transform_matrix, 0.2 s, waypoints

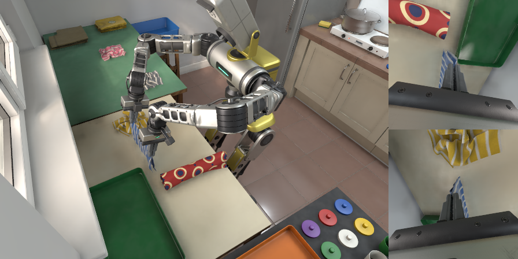R 501 -122 139, 28 1 -96, -96 -1 -28, 3. L 498 96 139, 27 1 -96, 96 2 27, 3. Base. Camera 645 728 919, -33 -61 -72, -88 47 0
right matrix: 0.015 -0.961 0.276 0.501 -1.000 -0.014 0.006 -0.122 -0.002 -0.276 -0.961 0.139; gripper: 0.003
left matrix: -0.017 0.963 0.270 0.498 1.000 0.016 0.006 0.096 0.001 0.270 -0.963 0.139; gripper: 0.003
base: 0.000 0.000 0.000

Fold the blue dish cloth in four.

right matrix: 0.015 -0.961 0.276 0.500 -1.000 -0.014 0.006 -0.123 -0.002 -0.276 -0.961 0.139; gripper: 0.005
left matrix: -0.017 0.963 0.270 0.498 1.000 0.016 0.006 0.096 0.001 0.270 -0.963 0.138; gripper: 0.005
base: -0.001 0.000 0.000
